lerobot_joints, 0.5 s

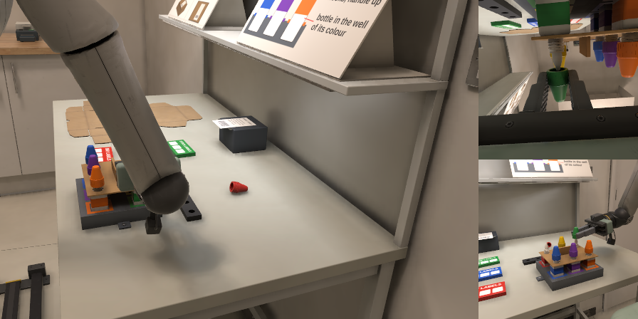R joints 35 35 19 127 64 75 22, 419 94 119, 0 98 -21, -100 0 -1, 25. Torso joints 466. Base. Camera 292 -695 465, 37 84 -39, 92 -38 5
{"j1.pos": 34.9, "j2.pos": 35.2, "j3.pos": 19.3, "j4.pos": 126.6, "j5.pos": 63.8, "j6.pos": 75.4, "j7.pos": 22.5, "grip.pos": 22, "t1.pos": 466.0, "forward.pos": 0.0, "left.pos": 0.0, "turn_left.pos": 0.0}

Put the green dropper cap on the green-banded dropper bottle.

{"j1.pos": 34.4, "j2.pos": 36.8, "j3.pos": 18.8, "j4.pos": 126.5, "j5.pos": 63.6, "j6.pos": 74.1, "j7.pos": 21.5, "grip.pos": 14, "t1.pos": 466.0, "forward.pos": 0.0, "left.pos": 0.0, "turn_left.pos": 0.0}
